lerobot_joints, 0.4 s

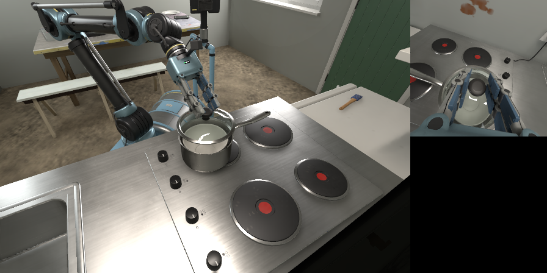R joints -77 -32 85 -26 44 -146, 440 431 205, 45 63 -63, 81 -59 -1, 40. Camera 905 582 532, -70 -23 -67, -30 95 -1
{"j1.pos": -76.9, "j2.pos": -31.5, "j3.pos": 84.8, "j4.pos": -26.2, "j5.pos": 44.1, "j6.pos": -145.8, "grip.pos": 33}

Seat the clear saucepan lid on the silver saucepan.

{"j1.pos": -77.1, "j2.pos": -31.6, "j3.pos": 85.3, "j4.pos": -26.5, "j5.pos": 44.1, "j6.pos": -145.5, "grip.pos": 0}
